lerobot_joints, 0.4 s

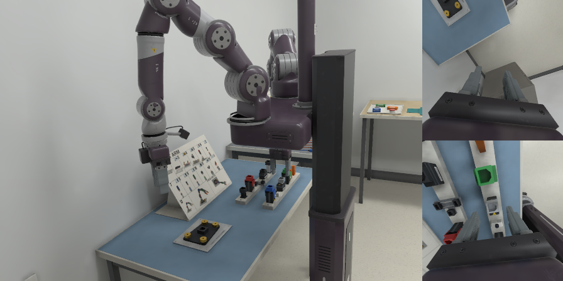R joints 61 53 70 67 0 -9 -151, 172 -388 108, 0 1 -100, -100 0 0, 60. L joints 52 35 3 135 2 8 -3, 235 412 373, 0 -1 -100, -78 62 -1, 48. Torso joints 901. Base. Camera -364 1106 762, 50 -82 -29, -86 -50 -8
{"right_j1.pos": 60.7, "right_j2.pos": 52.9, "right_j3.pos": 70.1, "right_j4.pos": 66.8, "right_j5.pos": 0.3, "right_j6.pos": -9.3, "right_j7.pos": -151.0, "right_grip.pos": 64, "left_j1.pos": 52.3, "left_j2.pos": 34.8, "left_j3.pos": 2.5, "left_j4.pos": 135.0, "left_j5.pos": 2.2, "left_j6.pos": 8.1, "left_j7.pos": -2.8, "left_grip.pos": 51, "t1.pos": 901.1, "forward.pos": 0.0, "left.pos": 0.0, "turn_left.pos": 0.0}

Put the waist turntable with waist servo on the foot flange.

{"right_j1.pos": 61.3, "right_j2.pos": 57.5, "right_j3.pos": 68.5, "right_j4.pos": 63.1, "right_j5.pos": 0.3, "right_j6.pos": -8.8, "right_j7.pos": -151.6, "right_grip.pos": 64, "left_j1.pos": 52.3, "left_j2.pos": 34.8, "left_j3.pos": 2.5, "left_j4.pos": 135.0, "left_j5.pos": 2.3, "left_j6.pos": 8.1, "left_j7.pos": -2.9, "left_grip.pos": 51, "t1.pos": 901.0, "forward.pos": 0.0, "left.pos": 0.0, "turn_left.pos": 0.0}
